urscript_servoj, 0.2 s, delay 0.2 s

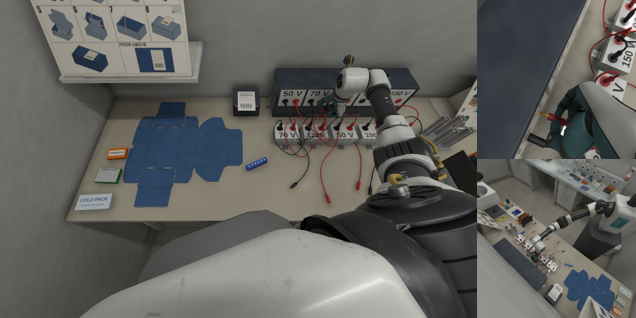R joints 24 49 55 -141 71 -84, 498 -553 93, 50 35 -79, -27 -81 -53, 0, tips 19 36 105, 19 56 108, 6 45 62, -10 43 56, -23 42 50. Torso joints 428. Base. Head -20 60. Camera 55 -29 714, 46 -17 -87, -34 -94 0
servoj([0.4105, 0.8553, 0.9629, -2.4666, 1.2398, -1.4625])
rq_move(255)
set_thumb([0.019, 0.036, 0.105])
set_index([0.019, 0.056, 0.108])
set_middle([0.006, 0.045, 0.062])
set_ring([-0.010, 0.043, 0.056])
set_little([-0.023, 0.042, 0.050])
set_torso([0.428])
set_base([0.000, 0.000, 0.0000])
set_head([-0.3501, 1.0507])

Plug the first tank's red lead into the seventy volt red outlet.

servoj([0.4387, 0.8447, 0.9301, -2.4843, 1.2328, -1.4779])
set_thumb([0.020, 0.053, 0.095])
set_index([0.023, 0.038, 0.093])
set_middle([0.006, 0.045, 0.061])
set_ring([-0.010, 0.044, 0.055])
set_little([-0.023, 0.043, 0.049])
